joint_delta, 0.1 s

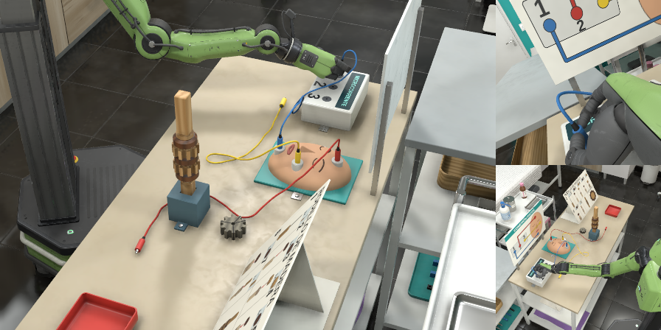R joints 26 19 69 -31 84, 719 -339 84, 75 35 -55, 46 -89 5, 2, tips 18 35 106, 19 58 107, 7 45 63, -10 43 56. Torso joints 711. Base. Camera 184 -1967 1155, 13 76 -64, 99 -17 0

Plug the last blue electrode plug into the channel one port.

R501500499495497498t501515492i503487493m500500500r500500500 B500500500
